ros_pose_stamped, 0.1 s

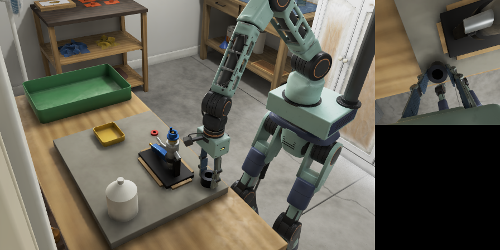R 507 -4 898, 0 0 -100, -14 -99 0, 52. Base. Camera 1143 560 1698, -56 -60 -58, -75 66 4
pose: {position: {x: 0.5075, y: -0.0038, z: 0.8982}, orientation: {x: 0.998, y: -0.071, z: -0.002, w: 0.002}}
gripper: {position: 0.0521}
base: {forward: 0.0000, left: 0.0000, turn_left: 0.000}

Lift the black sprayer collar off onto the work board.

pose: {position: {x: 0.5075, y: -0.0039, z: 0.8972}, orientation: {x: 0.998, y: -0.071, z: -0.002, w: 0.002}}
gripper: {position: 0.0673}
base: {forward: -0.0001, left: 0.0001, turn_left: 0.000}
